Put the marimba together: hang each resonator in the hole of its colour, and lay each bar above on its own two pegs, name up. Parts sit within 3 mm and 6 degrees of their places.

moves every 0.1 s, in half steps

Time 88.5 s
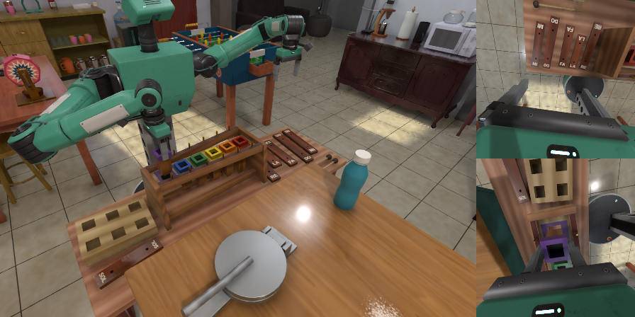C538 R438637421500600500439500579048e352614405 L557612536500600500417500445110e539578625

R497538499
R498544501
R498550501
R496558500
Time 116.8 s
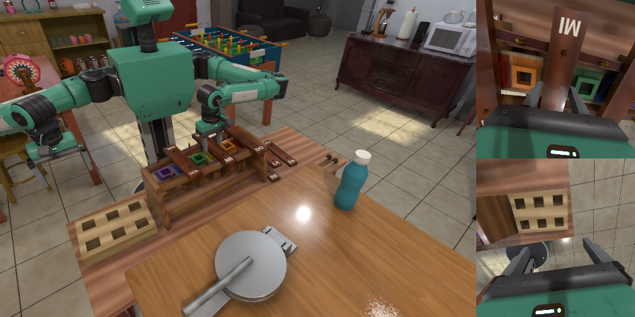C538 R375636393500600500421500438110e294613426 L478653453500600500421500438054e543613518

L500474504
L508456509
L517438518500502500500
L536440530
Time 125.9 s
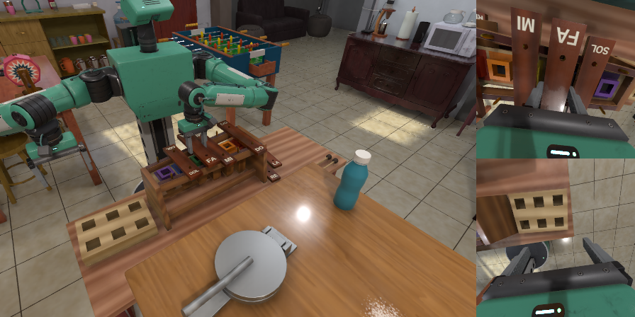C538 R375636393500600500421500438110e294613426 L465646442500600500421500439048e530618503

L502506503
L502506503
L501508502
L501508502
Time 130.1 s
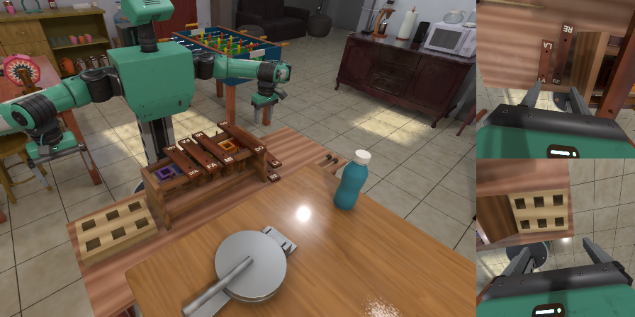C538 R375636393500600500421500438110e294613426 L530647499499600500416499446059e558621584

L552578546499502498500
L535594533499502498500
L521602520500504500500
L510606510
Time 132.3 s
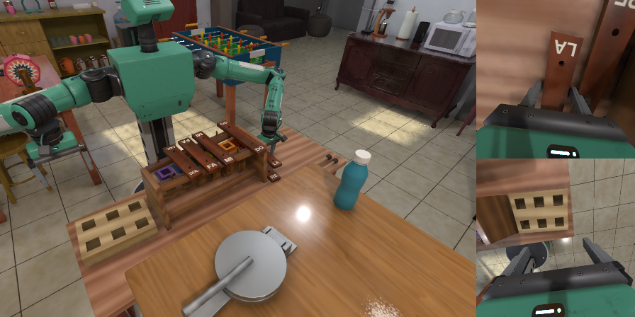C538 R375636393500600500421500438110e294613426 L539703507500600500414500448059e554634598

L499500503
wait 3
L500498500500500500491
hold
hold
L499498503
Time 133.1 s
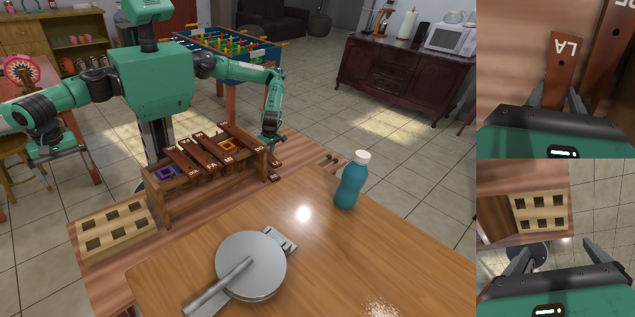C538 R375636393500600500421500438110e294613426 L539703507500600500414500448048e554634598

L499490503
L499474503
L498448501
L498422501
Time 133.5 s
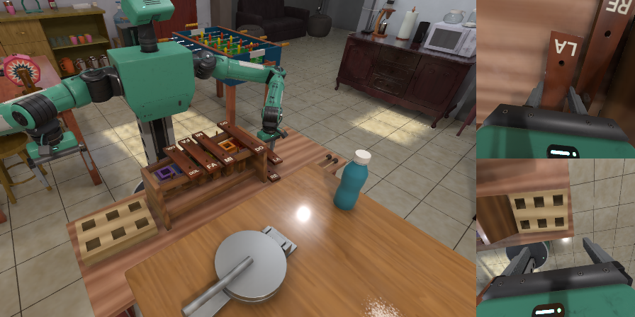C538 R375636393500600500421500438110e294613426 L539695507500600500414500448048e554632599

L498402501
L498394501
L496392500
L494392497
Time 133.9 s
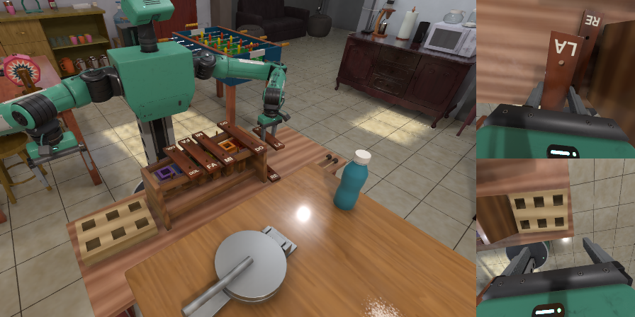C538 R375636393500600500421500438110e294613426 L539673507500600500414500448048e555627599

L485394490
L473398481
L459410469
L444424456500498500500
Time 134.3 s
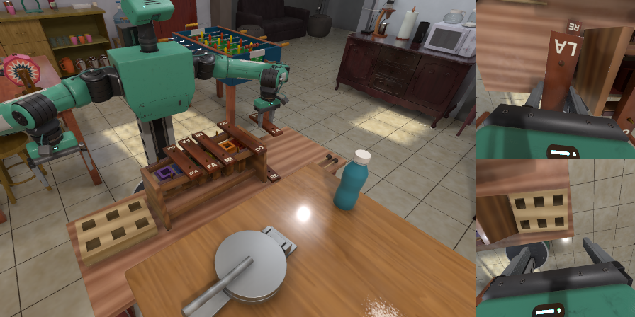C538 R375636393500600500421500438110e294613426 L532652501500600500415500448048e557624589

L434440446
L425456439500498500500
L421470435500496500500
L420480433
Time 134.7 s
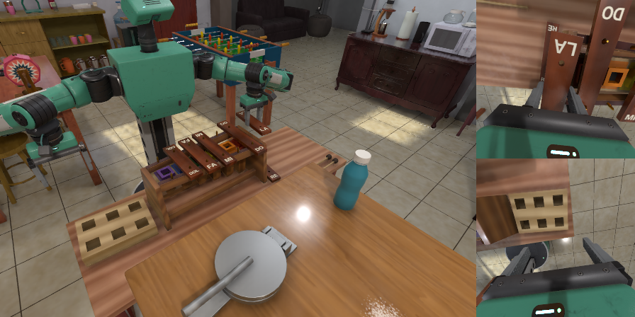C538 R375636393500600500421500438110e294613426 L516644488500600500416500446048e558625566

L420484433500498500500
L418484434500498500500
L418484434498496501500
L420484433
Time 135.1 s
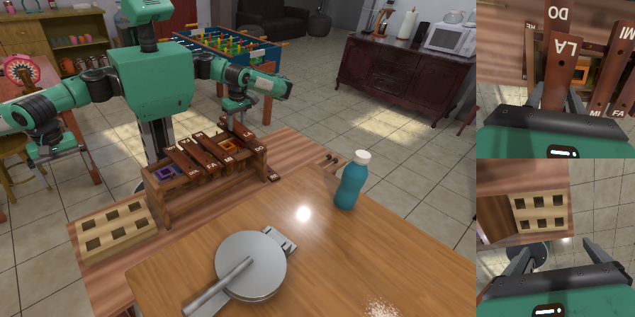C538 R375636393500600500421500438110e294613426 L499641473500600501417500444048e553625541

L420484433498498501500
L418484434497498499500
L418484434499496498500
L421484435
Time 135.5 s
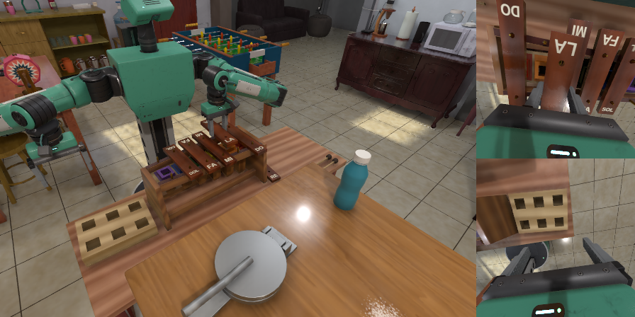C538 R375636392500600500421500438110e294613426 L481638458501600501418501442048e542622519

L421484435498498501500
L421484435498498501500
L421484435498496501500
L420484433
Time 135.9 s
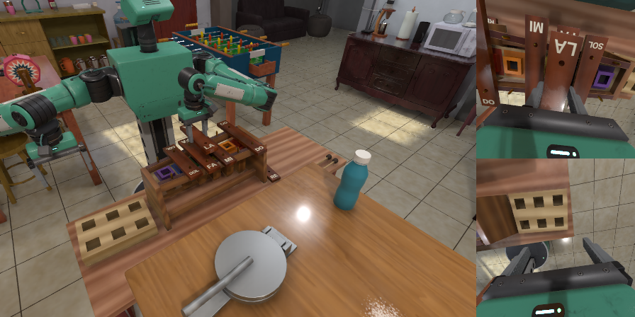C538 R375636392500600500421500438110e294613426 L465636445501600501420501441048e528618502

L420486433498498501500
L420490433498498501500
L422500437498498501500
L425510439498498501500
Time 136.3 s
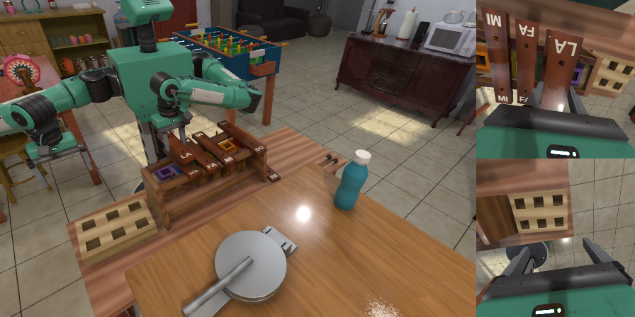C538 R375636392500600500421500438110e294613426 L448634430501600500421501439048e511614488

L439524450
L459536466
L478538483
L492530493
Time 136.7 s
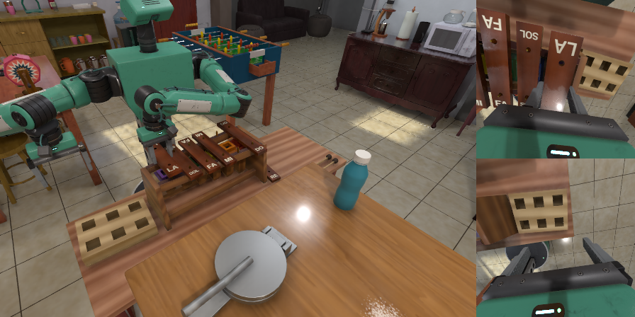C538 R375636392500600500421500438110e294613426 L437642421501600500421500439048e501616483

L499520498
L501510502
L502502503
hold
hold
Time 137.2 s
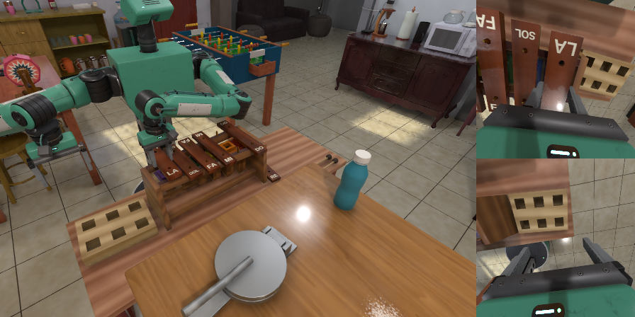C538 R375636393500600500421500438110e294613426 L437645421500600500421500439048e501618483

L502500503
L504504502499498498500
L504506502
L502508503
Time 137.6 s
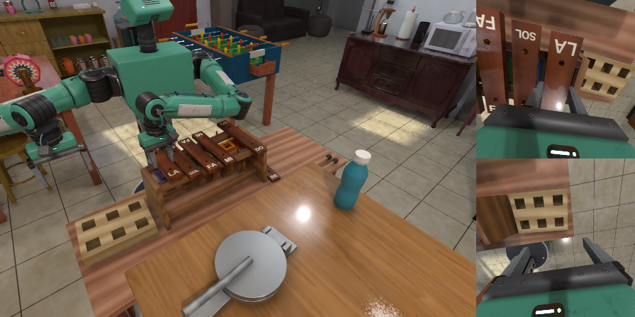C538 R375636392500600500421500438110e294613426 L438646421501600499421500438048e501618483

L502508503
L500508504
L500508504
L499508503
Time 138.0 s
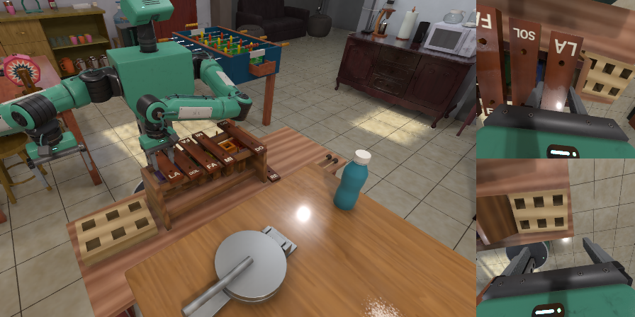C538 R375636393500600500421500438110e294613426 L438649421501600499421501438048e502620484

L501508502
L499508503
L500508504
L502508503
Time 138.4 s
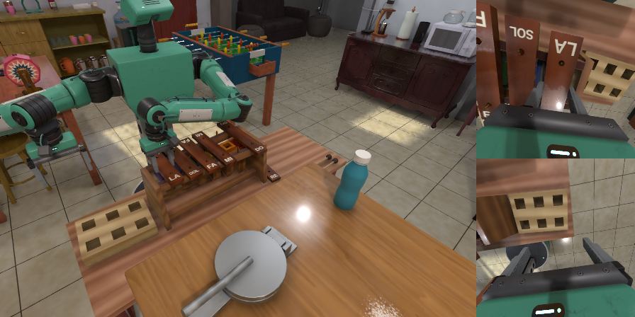C538 R375636392500600500421500438110e294613426 L438651421501600500421500438048e502621484

L501508502
L501506502
L499504503
L500500504
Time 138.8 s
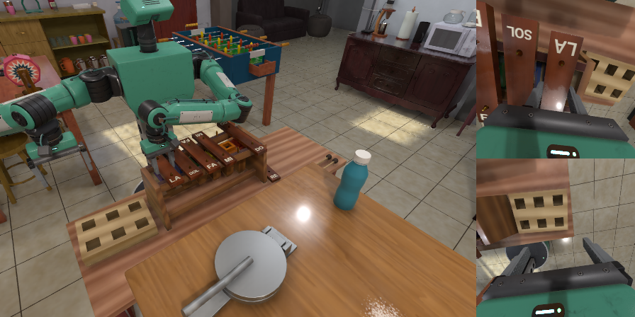C538 R375636393500600500421500438110e294613426 L438653421501600500421500438048e502622484

hold
hold
L499500503500500500510
L499500503500500500506
hold
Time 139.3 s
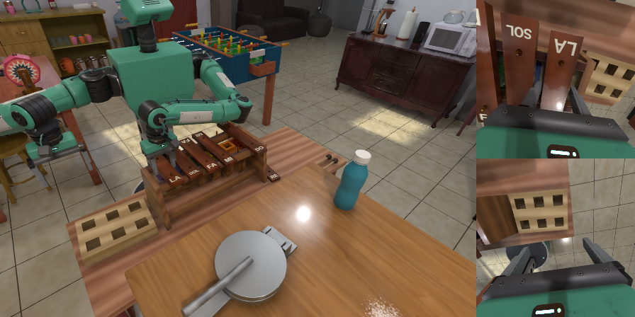C538 R375636393500600500421500438110e294613426 L438653421500600500422500438054e502623484

L502498503
hold
hold
hold
L502490503
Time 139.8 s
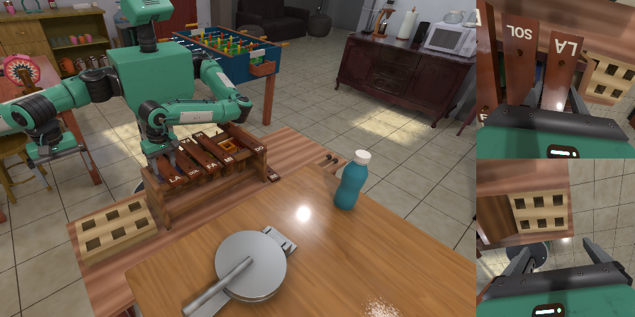C538 R375636393500600500421500438110e294613426 L438653421501600500421500438054e502623484

L502474503
L511456512
L527446523
L549454541
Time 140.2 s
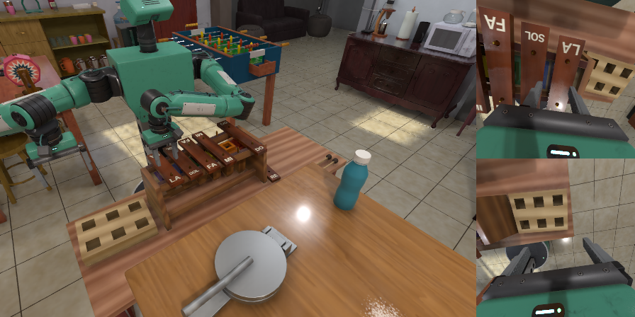C538 R375636392500600500421500438110e294613426 L441645423501600500421500438054e504619485

L570474557500502500500
L583492567500502500537
L587500570500502500500
L588502572
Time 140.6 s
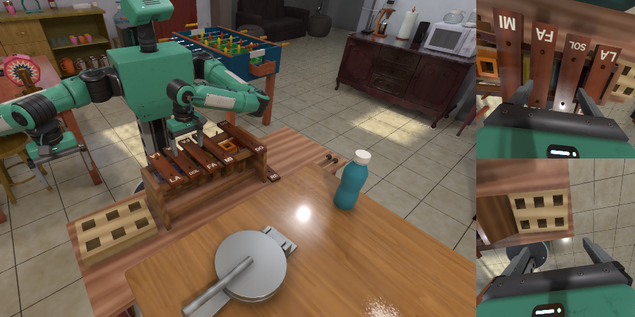C538 R375636393500600500421500438110e294613426 L459642438501600499421500439091e520622495

L588500572502504499500
L586502573
L588502572
L588502572500502500500
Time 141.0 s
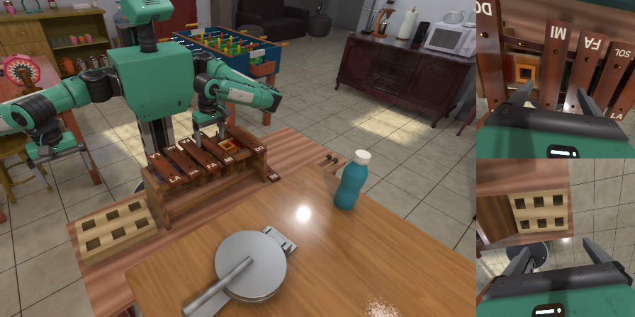C538 R375636393500600500421500438110e294613426 L478642453501600499420500440091e536625511

L588502572500504500500
L588500572
L585500571502502499500
L587500570502502499500
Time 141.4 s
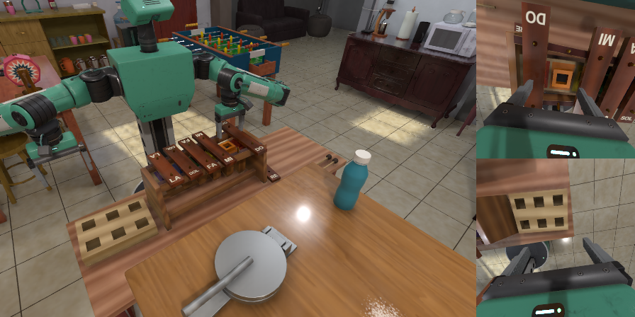C538 R375636393500600500421500438110e294613426 L497643467501600499418500442091e548627531

L588502572500504500500
L588502572
L588500572502502499500
L587504570502502499500
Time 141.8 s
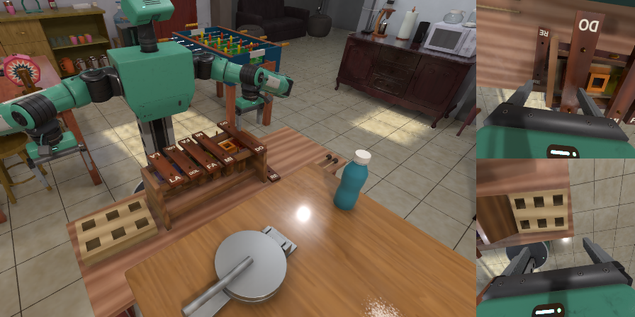C538 R375636393500600500421500438110e294613426 L516643482501600499417500444091e556628554

L584512569
L576530563500502500500
L563554553500502500500
L544580537500502500500
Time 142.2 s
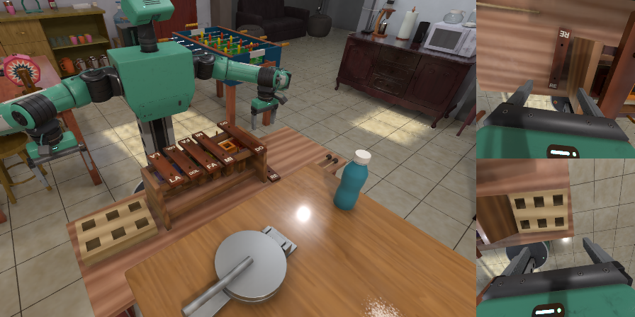C538 R375636393500600500421500438110e294613426 L531653495500600499416500445091e558628577

L525596520502502499500
L512606509502502499500
L504608502500502500500
L501606502
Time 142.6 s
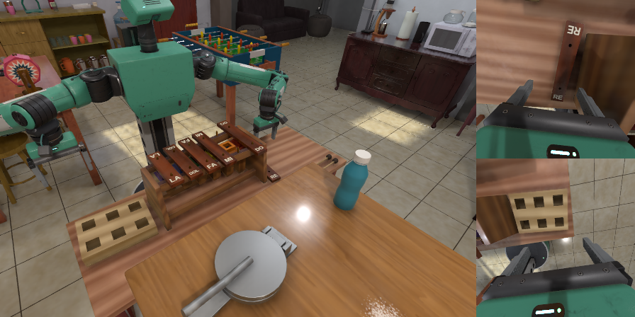C538 R375636393500600500421500438110e294613426 L534676496500600500415500447091e556634585

L498600501
L498584501
L498560501
L499536503
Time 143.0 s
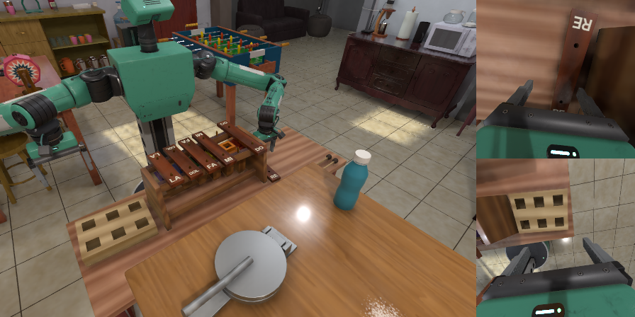C538 R375636393500600500421500438110e294613426 L534692496500600500415500447091e554640587

L501518502
L500506500
hold
hold
hold
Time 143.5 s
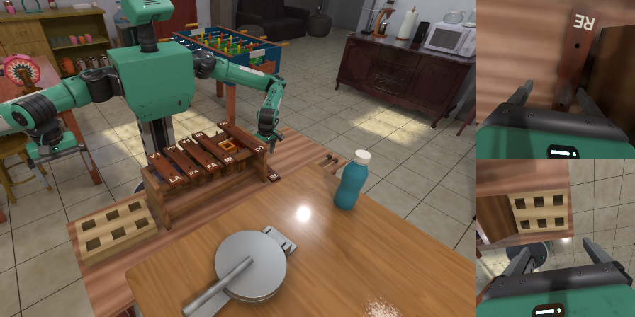C538 R375636393500600500421500438110e294613426 L534694496500600500415500447091e554641587

L495504499500502500500
L489514493
L487528489500502500500
L489538493
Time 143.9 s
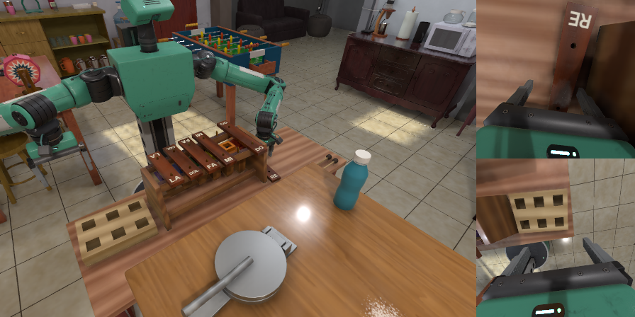C538 R375636393500600500421500438110e294613426 L532698494500600500414500448091e553643585

L494536497
L497520499
L501508502499500498460
L499502503499500498460
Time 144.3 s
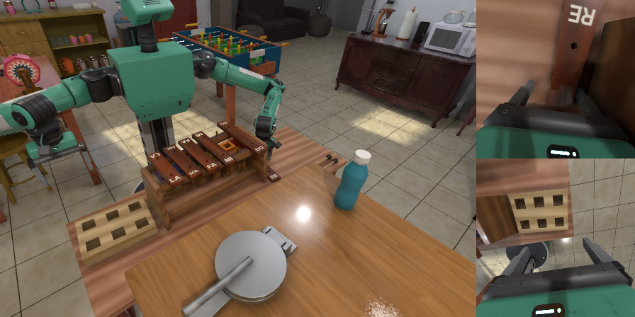C538 R375636393500600500421500438110e294613426 L531703494501600500414501448076e552645585

L499500503500500500460
L501498502500500500475
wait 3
L498498501500500500490
hold
hold
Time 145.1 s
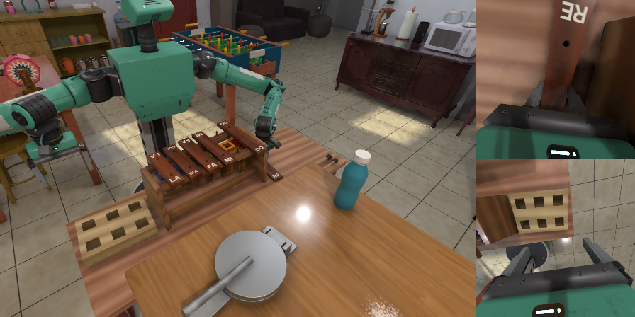C538 R375636393500600500421500438110e294613426 L531703494501600500414500448048e552645585

L498490501
L499474503
L501448502
L501420502
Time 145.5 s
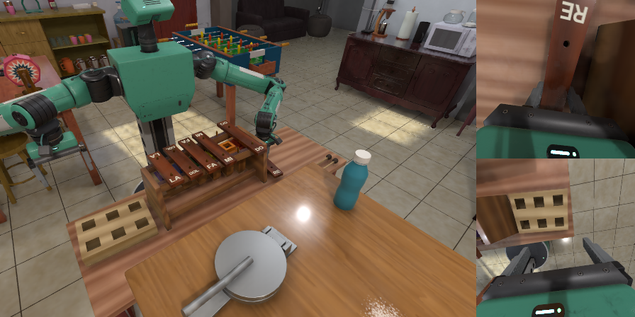C538 R375636393500600500421500438110e294613426 L531698494501600500414500448048e553644585

L498400501
L498392501
L499390503
L499390503
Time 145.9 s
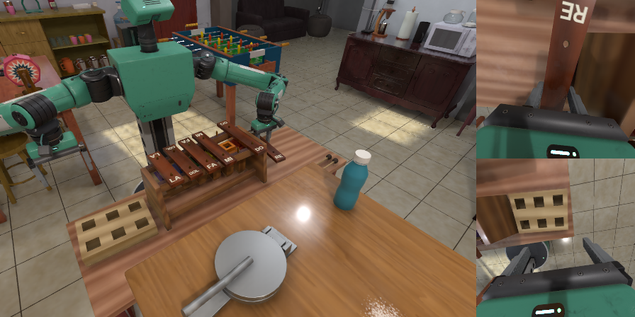C538 R375636393500600500421500438110e294613426 L531673494501600500414501448048e555637583

L496392500
L487392494
L475398485498500501500
L460406475498496501500
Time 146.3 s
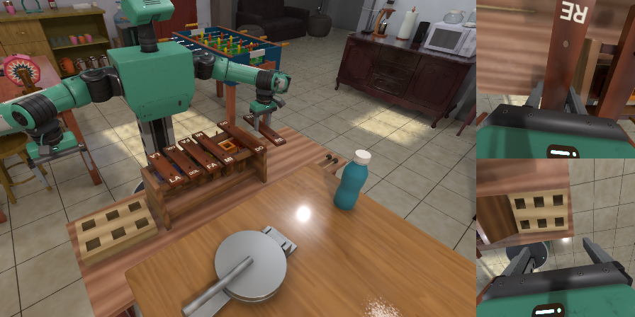C538 R375636393500600500421500438110e294613426 L529653492500600500415500448048e557631575

L444422463500494500500
L429442453500494500500
L429464453500494500500
L441482462498494501500
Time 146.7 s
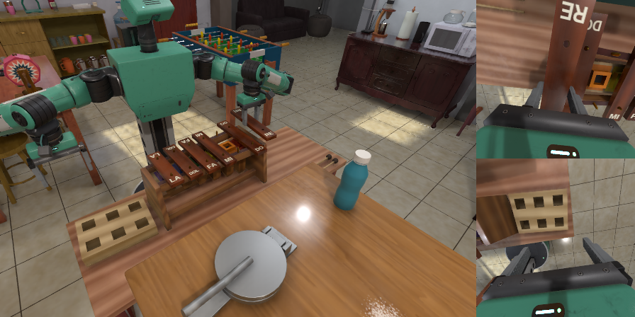C538 R375636392500600500421500438110e294613426 L514640482501600500418500443048e557625556

L451492471498496501500
L452496470498496501500
L444498463500494500500
L430502455500494500500
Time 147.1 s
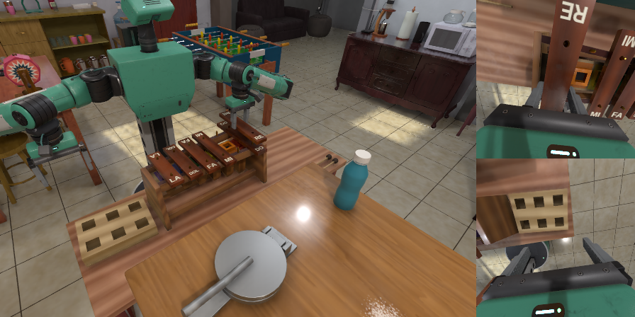C538 R375636393500600500421500438110e294613426 L502640474500600500420500440048e554625543

L429504453500496500500
L440508461
L460510475498498501500
L477512488
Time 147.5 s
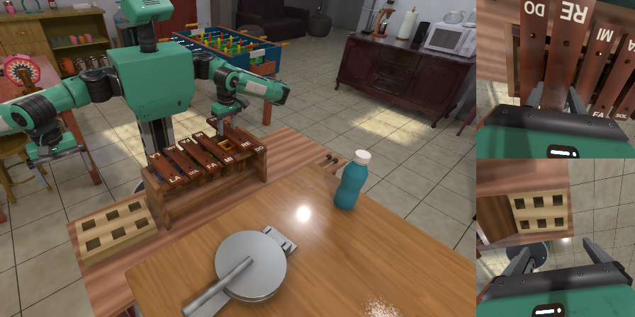C538 R375636392500600500421500438110e294613426 L490642466500600500421500439048e548626529

L488512495
L495508499
hold
hold
hold
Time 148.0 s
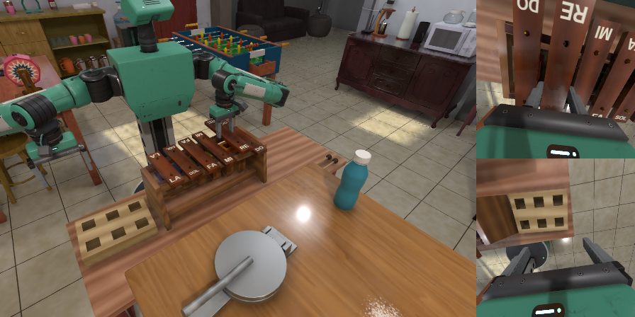C538 R375636393500600500421500438110e294613426 L489644465500600500421500439048e547627528

L500498504
L499504503
L500508500
L500508500500498500500
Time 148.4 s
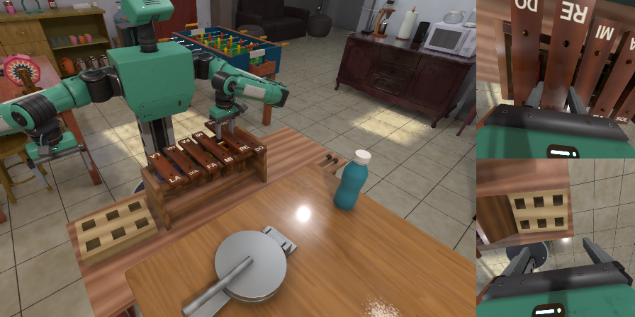C538 R375636393500600500421500438110e294613426 L489645465500600500421500438048e547628528

L498506501
L499506503
L502508503
L502508503
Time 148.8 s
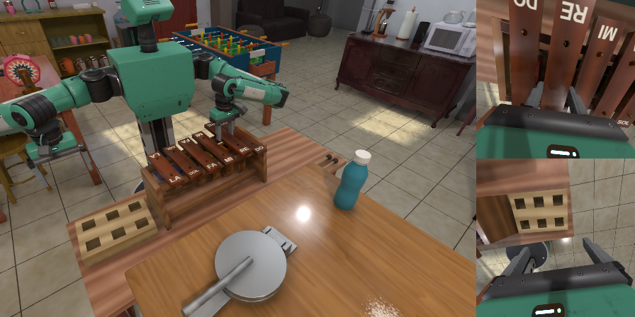C538 R375636393500600500421500438110e294613426 L489647465500600500422500438048e547629529

L499508503
L498510501
L498510501
L499508503
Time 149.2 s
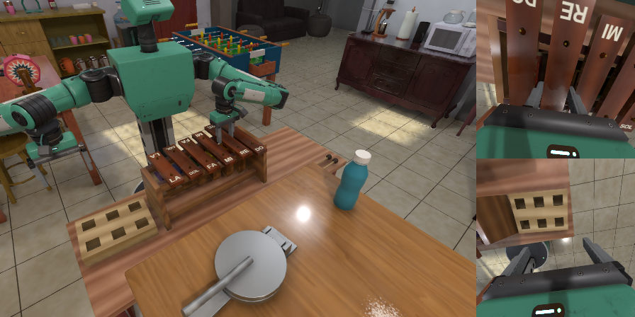C538 R375636393500600500421500438110e294613426 L489650465500600500422500437048e547630529

L499506503
L498506501
L498508501
L499508503
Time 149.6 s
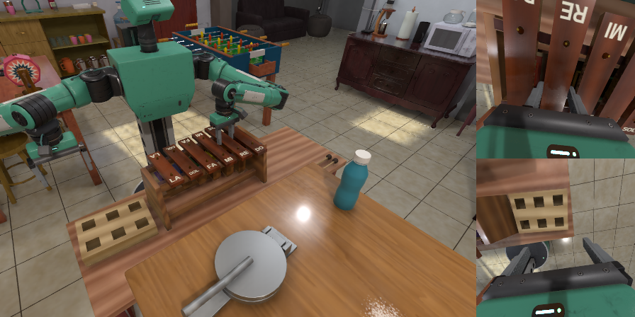C538 R375636393500600500421500438110e294613426 L489652465500600500422500437048e547631530

L499504503
hold
hold
L498500501500500500510
L498500501500500500506
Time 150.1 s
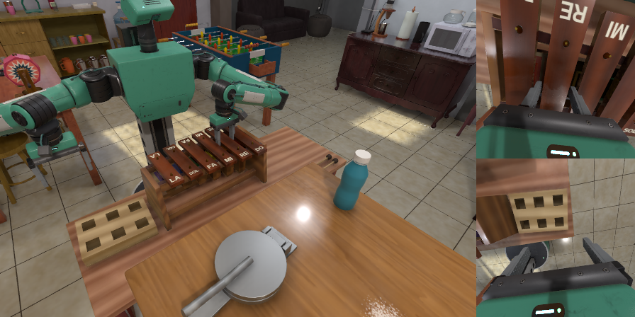C538 R375636393500600500421500438110e294613426 L489653465500600500422500437057e547632530

hold
hold
hold
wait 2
L500492504
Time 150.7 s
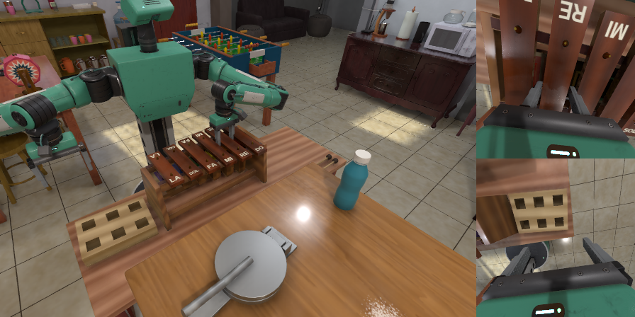C538 R375636393500600500421500438110e294613426 L489653465500600500422500438054e547632530

L500480504
L495460512
L486442524
L480438533
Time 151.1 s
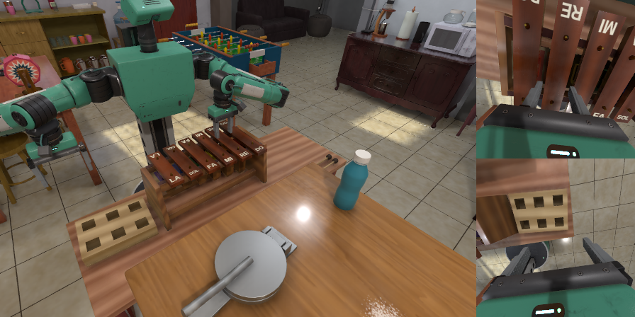C538 R375636392500600500421500438110e294613426 L488645467500600500422500437054e547628528

L477446536
L481462532500500500540
L490478522500500500540
L495490512500500500540
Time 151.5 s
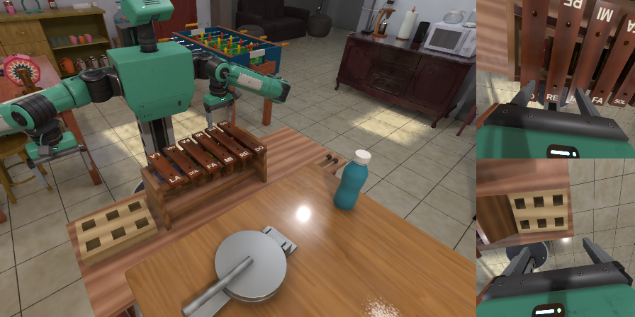C538 R375636393500600500421500438110e294613426 L484636473500600500422500437092e547622528

L500496504500500500528
hold
hold
hold
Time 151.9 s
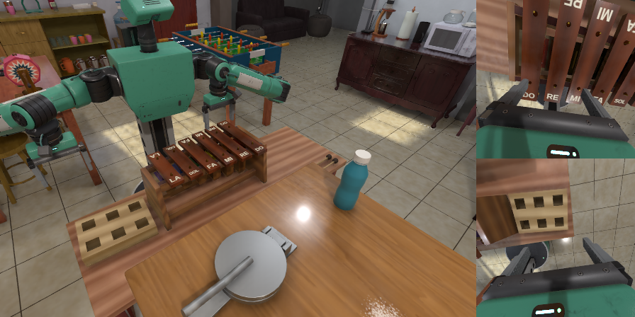C538 R375636393500600500421500438110e294613426 L484636473500600500422500437110e548622528

hold
hold
hold
hold
